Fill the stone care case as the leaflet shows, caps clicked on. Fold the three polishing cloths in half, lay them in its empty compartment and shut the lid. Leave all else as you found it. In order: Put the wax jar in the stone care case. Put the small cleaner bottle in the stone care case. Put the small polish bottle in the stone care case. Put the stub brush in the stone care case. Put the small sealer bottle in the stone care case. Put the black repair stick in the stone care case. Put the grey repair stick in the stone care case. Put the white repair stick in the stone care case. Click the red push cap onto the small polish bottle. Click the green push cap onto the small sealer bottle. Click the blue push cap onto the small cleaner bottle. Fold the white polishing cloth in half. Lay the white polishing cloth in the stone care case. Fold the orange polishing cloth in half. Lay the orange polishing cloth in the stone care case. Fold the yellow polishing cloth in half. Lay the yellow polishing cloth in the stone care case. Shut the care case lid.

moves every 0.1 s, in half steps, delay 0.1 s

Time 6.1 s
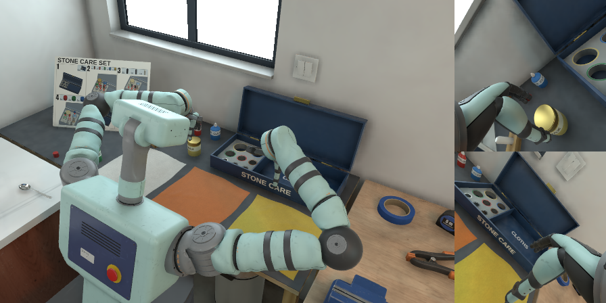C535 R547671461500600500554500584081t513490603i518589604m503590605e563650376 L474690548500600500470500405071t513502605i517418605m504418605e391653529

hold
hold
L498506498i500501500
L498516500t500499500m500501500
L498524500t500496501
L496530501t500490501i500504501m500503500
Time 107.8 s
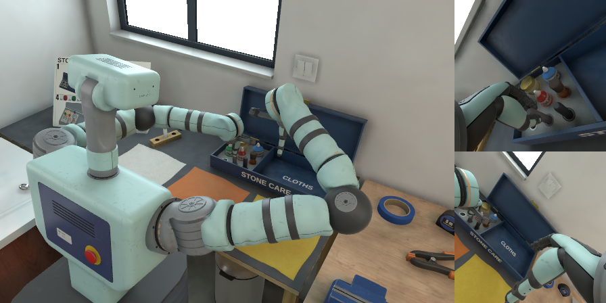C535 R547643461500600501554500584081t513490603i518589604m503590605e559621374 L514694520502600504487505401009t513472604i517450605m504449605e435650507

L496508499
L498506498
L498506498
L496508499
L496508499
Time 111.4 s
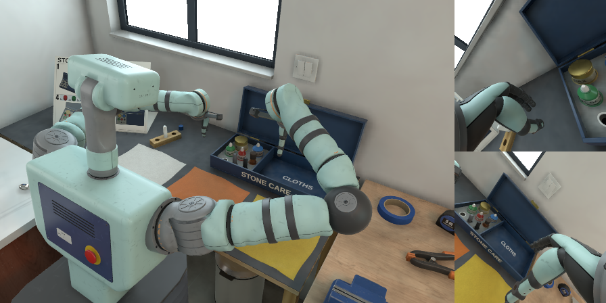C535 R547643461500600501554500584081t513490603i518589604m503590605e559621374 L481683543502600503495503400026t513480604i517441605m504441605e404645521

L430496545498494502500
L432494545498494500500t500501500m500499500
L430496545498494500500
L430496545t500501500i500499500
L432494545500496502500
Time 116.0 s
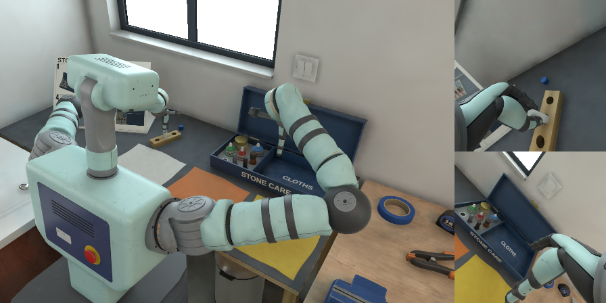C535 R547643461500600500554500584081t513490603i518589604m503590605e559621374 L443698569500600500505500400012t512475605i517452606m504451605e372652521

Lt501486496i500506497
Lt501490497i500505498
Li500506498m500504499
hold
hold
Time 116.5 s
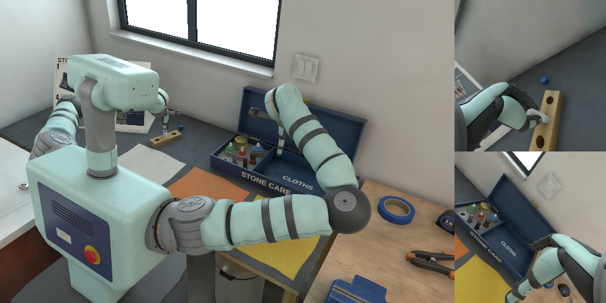C535 R547643461500600500554500584081t513490603i518589604m503590605e559621374 L443699569500600500505500400009t513472604i518451605m503450605e372652521

L498488498
L498480498
L500476498
L500476498
L498476498
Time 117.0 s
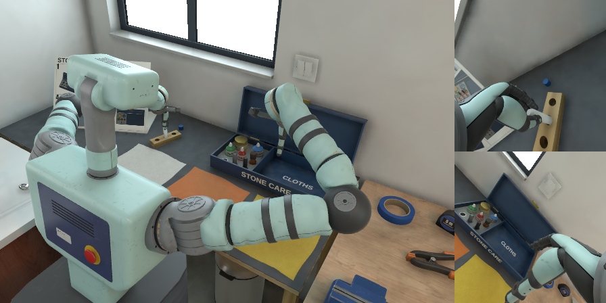C535 R547643461500600500554500584081t513490603i518589604m503590605e559621374 L443694569500600500505500400009t513472604i518452605m503450605e372650521

L498476498
L498468500
L500458500
L501444496
L505432493
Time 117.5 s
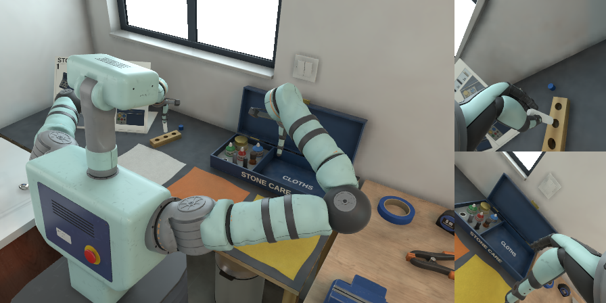C535 R547643461500600500554500584081t513490603i518589604m503590605e559621374 L443684569500600500505500400009t513472604i518452605m503450605e372645521

L520444483498502500500
L536466472498504500500
L551484462500506500500
L560492456500506500500
L564496454500504500500
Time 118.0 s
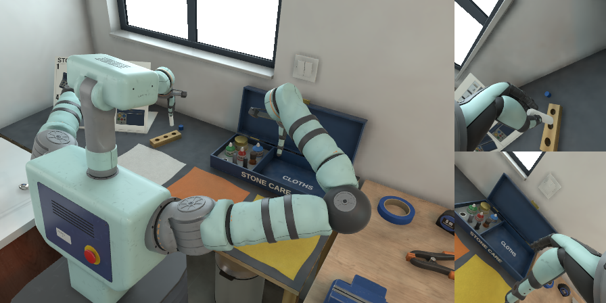C535 R547643461500600500554500584081t513490603i518589604m503590605e559621374 L454676561500600500501500400009t513472604i518452605m503450605e381642522

L563498452500504500500
L561496452500506500500
L562496454500506500500t500490497i499507498m500505498
L562496454500506498500t500491497i499506498
L562498454500506498500
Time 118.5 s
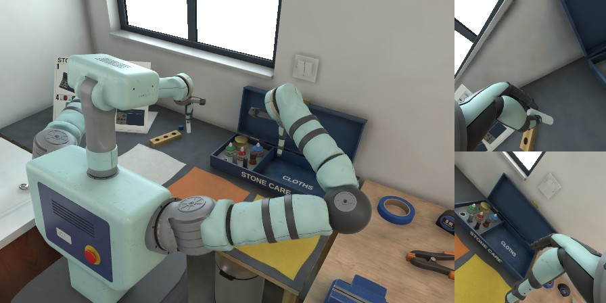C535 R547643461500600500554500584081t513490603i518589604m503590605e559621374 L472676549500600500496500400009t513472604i518452605m503451605e396640522

L561498452500506500500t501489497i499507498
L560496454500506500500t501488496i499507497m501505497
L562496454500506498500t501487496i499508497m501506497
L561496452500506498500
L560496454500506500500
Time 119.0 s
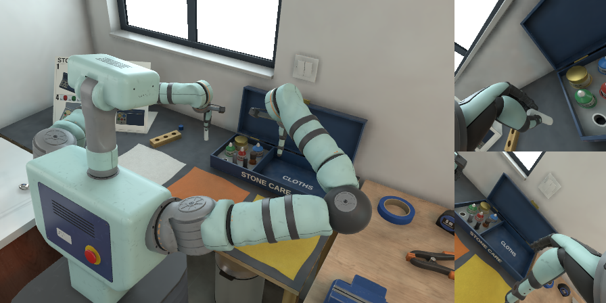C535 R547643461500600500554500584081t513490603i518589604m503590605e559621374 L490676536500600499490499400008t513472604i518452605m504451605e413639519

L558500457500506500500m500505498
L551512462
L540524470502504498500
L523536480e526534488
L509544491t501489497i499506498
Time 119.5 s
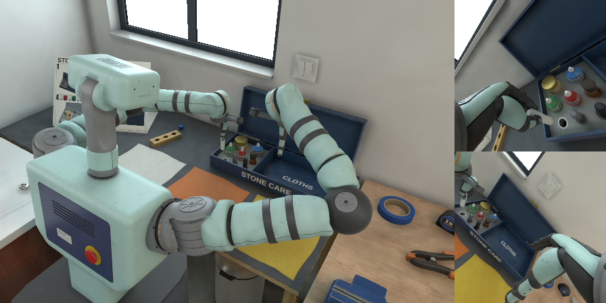C535 R547643461500600501554500584081t513490603i518589604m503590605e559621374 L504682527500600500487500401008t513472604i518452605m503451605e426642514

L504538497t500492498i499505499m501504498
L500524498
L498510498i500505498
L498500498t500491497m500504498
hold
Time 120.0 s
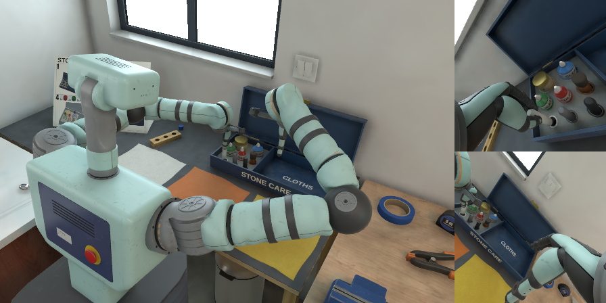C535 R547643461500600501554500584081t513490603i518589604m503590605e559621374 L505689527500600500486500401009t513473604i518452605m504451605e426647513

hold
hold
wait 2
L494496501
hold
hold
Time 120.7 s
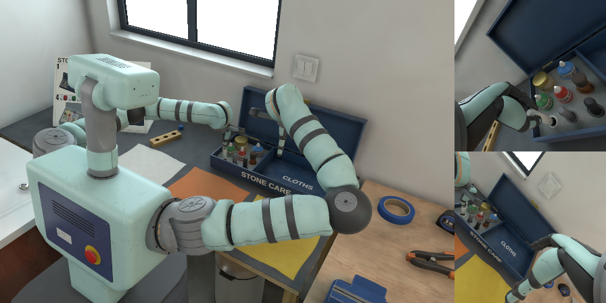C535 R547643461500600501554500584081t513490603i518589604m503590605e559621374 L504688527500600500486500401009t513473604i518452605m504451605e426647513

hold
L498500498
L499504496504500501500
L499506496
L498506498502500500500
L496508499
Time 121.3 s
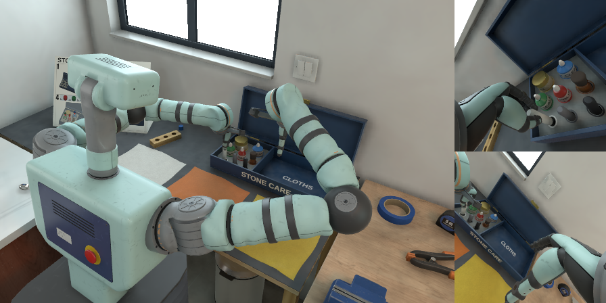C535 R547643461500600501554500584081t513490603i518589604m503590605e559621374 L505690527500600502486502401009t513473604i518452605m504451605e427648513

L496508499
L498508498
L498508498
L496508501
L496506501
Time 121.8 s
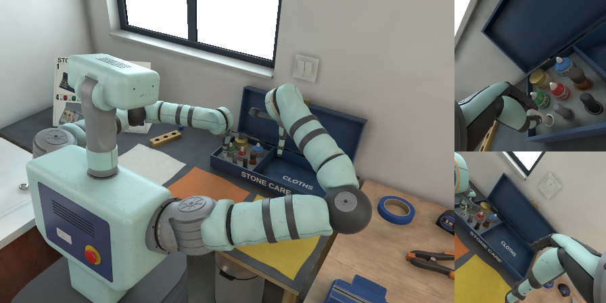C535 R547643461500600501554500584081t513490603i518589604m503590605e559621374 L505693527500600502486502401009t513473604i518452605m504451605e427649513

L496506499
L498508498
L498508498
L496508499
L496508499
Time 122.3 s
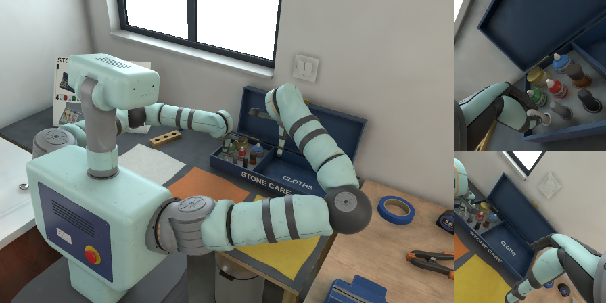C535 R547643461500600501554500584081t513490603i518589604m503590605e559621374 L505696527500600502486502401009t513473604i518452605m504451605e427651513

L498506498
L498504498
hold
L498496498t501489497i499506498m500505498
L498496500t501488497i499507498
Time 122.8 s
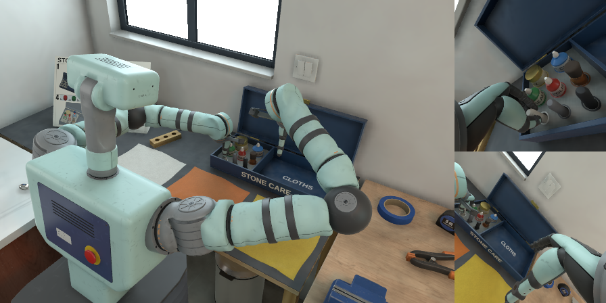C535 R547643461500600501554500584081t513490603i518589604m503590605e559621374 L505697526500600502487502401009t512473604i518452605m504451605e427652512

hold
hold
L496498499
hold
Lt501492497i500505498m501504498
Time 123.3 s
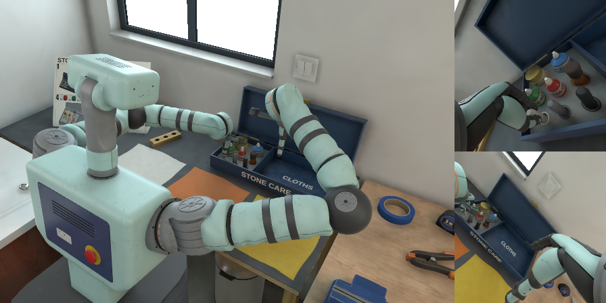C535 R547643461500600501554500584081t513490603i518589604m503590605e559621374 L505697527500600502486502401008t513472604i517452605m503451605e427652512

Lt500498500i500501500m500501500
Lt500501500i500499500m500499500
Lt500501500i500498500m500498500
Lt500502500i500498500m500498500
Lt500502500i500497500m500497500
Lt500506500i500492500m500494500
Lt500505500
Lt500503500m500496500
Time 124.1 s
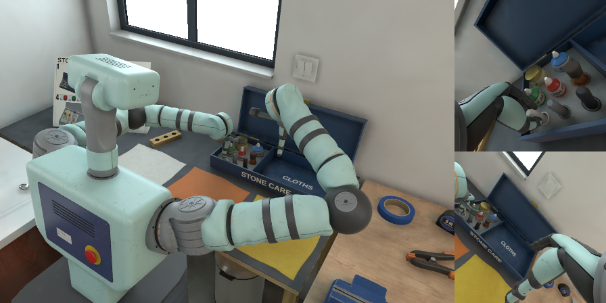C535 R547643461500600501554500584081t513490603i518589604m503590605e559621374 L505698527500600502486502401020t512478605i517446605m503445605e427652512

Li500498500
hold
hold
L496494499
L498478498
L496460499
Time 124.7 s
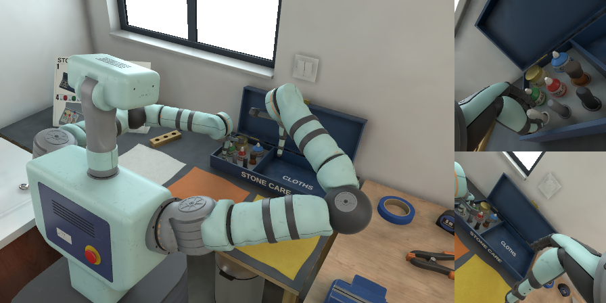C535 R547643461500600500554500584081t513490603i518589604m503590605e559621374 L505696527500600502486502401024t512479605i517442605m503443605e427651513

L490446500
L480440503500498500500m500499500
L458454506
L437474510500496500500t500501500i500499500
L423488514m500499500
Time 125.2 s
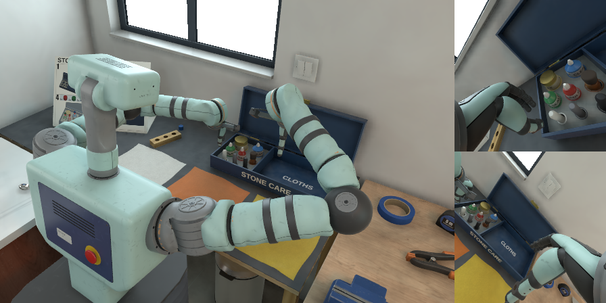C535 R547643461500600501554500584081t513490603i518589604m503590605e559621374 L496684528500600502488502401025t512479605i517442605m503442605e419644517

L417496515500496500500
L415498515498494500500i500499500
L415498515t500501500m500499500
L415498515498496502500
L415500515498494502500t500501500i500499500m500499500
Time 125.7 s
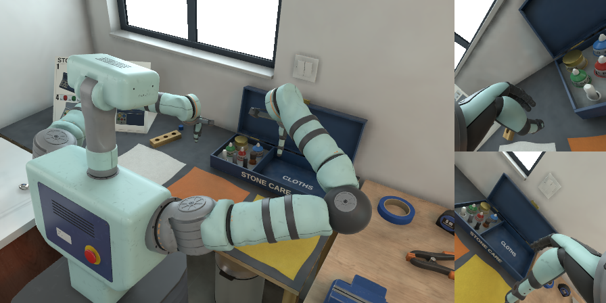C535 R547643461500600501554500584081t513490603i518589604m503590605e559621374 L474684532500600502492502400027t512480605i517441606m503441605e398641522

L415498515
L415498513498496500500t501501500i500499500m500499500e421504500
L415500513498494500500i500499500
L415500515t500502500i500499500m500499500
L415498515500496502500
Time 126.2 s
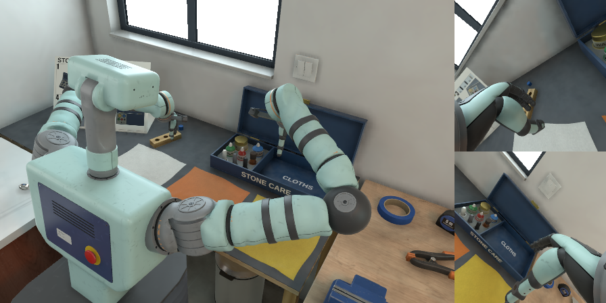C535 R547643461500600501554500584081t513490603i518589604m503590605e559621374 L451684537501600501496501400030t513482605i518439606m503439605e375640521

L415498515500494502500i500499500m500499500
L417498515t500501500
L417496515498496500500t500501500i500499500m500499500
L417498515498496500500
L417498515498496500500t500501500i500499500m500499500
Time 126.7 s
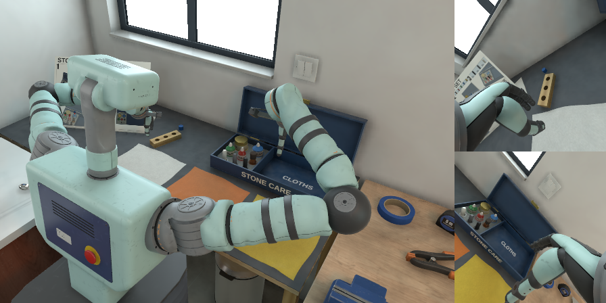C535 R547643461500600501554500584081t513490603i518589604m503590605e559621374 L428684541500600501500501400032t512483605i518438606m503438605e352636513

L417496515500496500500
L417498513500496502500t500501500i500499500m500498500
L419498513500494500500t500501500
L419498511498494500500i500499500
L418500507498494500500t500501500
